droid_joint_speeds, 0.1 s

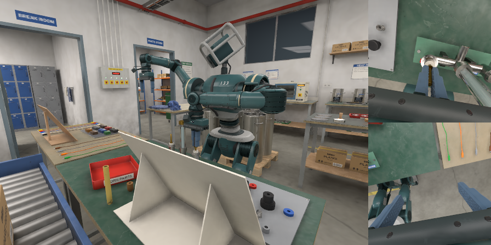R joints 24 131 -11 111 131 -92 9, 285 -437 363, 0 0 -100, 0 -100 0, 110. L joints 86 32 -89 113 -93 90 -100, 392 85 131, 0 -1 -100, 0 -100 1, 7. Torso joints 369. Base. Camera 984 591 395, -70 -68 -20, -70 72 -2

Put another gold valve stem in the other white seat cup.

[0.00, 0.00, 0.00, 0.00, 0.00, 0.00, 0.00, 0.00, -0.08, 0.00, -0.06, -0.01, -0.10, -0.07, 0.00, 1.00, 0.000, 0.000, 0.000, 0.00]
